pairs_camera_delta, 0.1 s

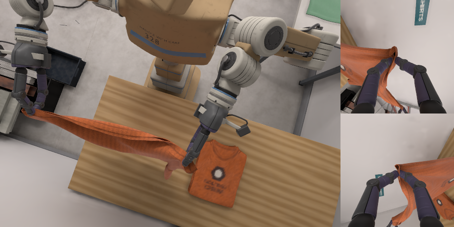R -330 -11 452, -14 97 20, 3 -19 98, 0, tips 0 -4 145, 0 8 148. L 39 110 443, -45 87 20, -13 16 -98, 0, tips 0 1 145, 0 -11 149. Base. Camera 1216, 0 -10 -99

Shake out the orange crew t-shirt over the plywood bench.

R: position x=-2 y=+8 z=-2 rotation rx=+1.0 ry=+0.3 rz=-0.1 thumb thumb_x=+0 thumb_y=+28 thumb_z=-19 index index_x=+0 index_y=-46 index_z=-36 | L: position x=-1 y=+6 z=-3 rotation rx=+0.8 ry=+0.2 rz=+0.0 thumb thumb_x=+0 thumb_y=-27 thumb_z=-19 index index_x=+0 index_y=+47 index_z=-36 | base forward=+0 left=+0 turn_left=+0.0
